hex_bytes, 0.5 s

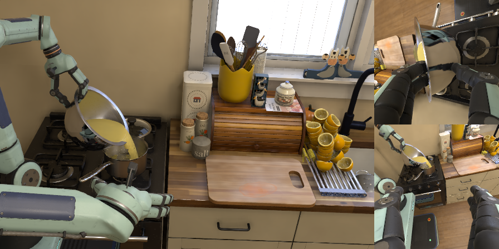R -93 678 802, 1 53 85, 97 21 -14, 152, tips 0 -92 177, 15 90 178, -15 90 178. L -359 748 1405, 41 91 -8, -91 41 5, 30, tips 0 47 178, 15 -7 170, -15 -5 169. Camera 1060, 3 51 86, 100 -6 0

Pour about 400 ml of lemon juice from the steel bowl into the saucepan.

8008008008008008000008008008008008008008008008008027F47FB7CB7ED807E5A800800800800800800800800800
